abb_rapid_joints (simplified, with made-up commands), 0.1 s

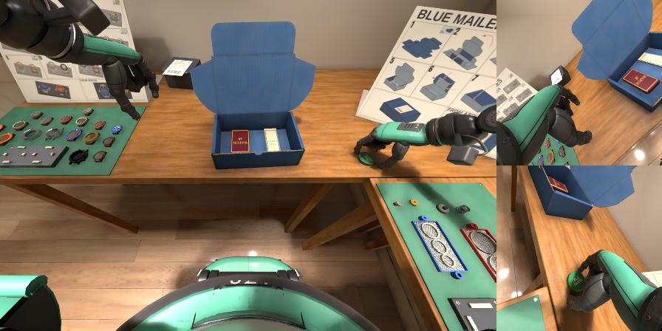R joints 63 98 -68 118 108 -42 -34, 420 -345 895, 1 1 -100, 72 69 1, 36, tips 15 11 124, 15 80 125, 7 44 74, -10 40 66, -21 40 59. L joints 108 77 -81 130 80 -76 43, 445 221 1056, -1 0 -100, -98 21 1, 39, tips 15 -9 124, 15 -84 125, 6 -43 74, -10 -40 66, -22 -39 60. Torso joints 234. Base. Head 0 48. Camera 135 0 1273, 56 0 -83, 0 -100 0
T_ROB_R: MoveAbsJ [62.6,98.0,-68.2,117.6,108.3,-42.4,-33.8], v10, fine, tool0;
T_ROB_R: g_MoveTo 35.9;
T_ROB_R: Set_thumb [15.1,10.8,124.2];
T_ROB_R: Set_index [14.8,79.7,125.4];
T_ROB_R: Set_middle [6.5,43.8,73.7];
T_ROB_R: Set_ring [-9.6,40.3,66.2];
T_ROB_R: Set_little [-21.0,39.6,59.3];
T_ROB_L: MoveAbsJ [108.0,77.2,-81.0,130.0,79.5,-75.6,42.8], v10, fine, tool0;
T_ROB_L: g_MoveTo 39.4;
T_ROB_L: Set_thumb [14.5,-9.3,124.3];
T_ROB_L: Set_index [15.0,-84.0,125.2];
T_ROB_L: Set_middle [6.4,-43.5,74.4];
T_ROB_L: Set_ring [-9.6,-40.2,66.0];
T_ROB_L: Set_little [-21.5,-39.3,59.5];
Set_torso [233.7];
Set_base [0.0,0.0,0.0];
Set_head [0.1,48.0];

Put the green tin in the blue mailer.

T_ROB_R: MoveAbsJ [62.6,98.0,-68.3,117.6,108.4,-42.3,-33.9], v10, fine, tool0;
T_ROB_R: g_MoveTo 29.8;
T_ROB_R: Set_thumb [15.1,14.2,124.2];
T_ROB_R: Set_index [14.8,74.7,125.4];
T_ROB_R: Set_middle [6.6,43.9,73.2];
T_ROB_R: Set_ring [-9.6,39.6,66.0];
T_ROB_R: Set_little [-20.9,39.5,59.4];
T_ROB_L: g_MoveTo 39.6;
T_ROB_L: Set_thumb [14.7,-9.0,124.3];
T_ROB_L: Set_index [15.0,-84.2,125.2];
T_ROB_L: Set_ring [-9.7,-40.1,66.1];
T_ROB_L: Set_little [-21.2,-38.6,58.8];
Set_base [-0.1,0.0,0.0];
